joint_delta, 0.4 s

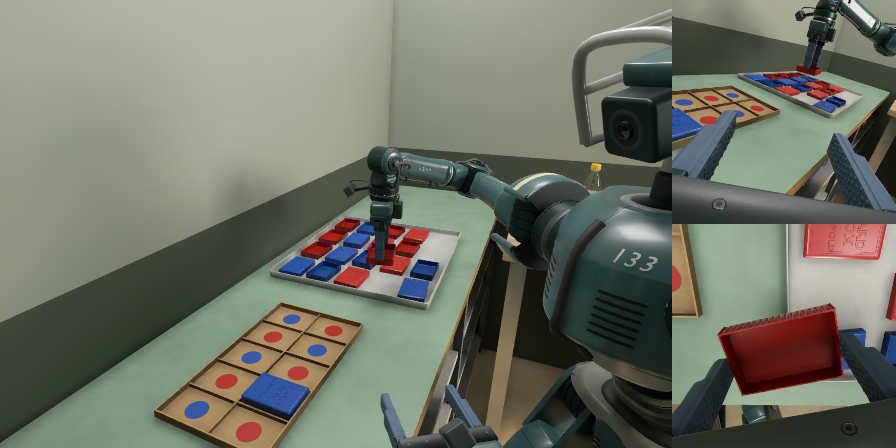R joints 98 98 -81 121 -82 105 46, 295 -439 154, -1 1 -100, -38 -93 0, 93. L joints 97 55 -127 115 33 40 39, 381 47 142, 1 -100 0, -100 -1 0, 80. Torso joints 368. Base. Camera 566 461 549, -16 -93 -34, -98 17 0

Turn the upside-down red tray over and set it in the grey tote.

R466601390455412376429489 L499500503495489506512500 B500500500
